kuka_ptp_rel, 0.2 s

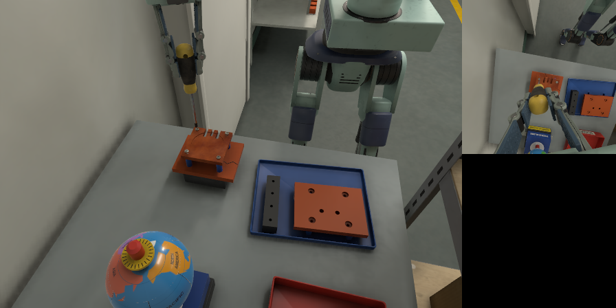R joints 33 33 -21 81 13 67 104, 409 -409 273, 1 -1 -100, -34 94 -1, 31. Torso joints 397. Base. Camera 902 -241 589, -65 -12 -75, -14 99 -3

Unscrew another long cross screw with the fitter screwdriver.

PTP_REL {A1 -2.76, A2 0.78, A3 -4.31, A4 -0.11, A5 2.48, A6 0.47, A7 22.32}
GRIP(21.9)
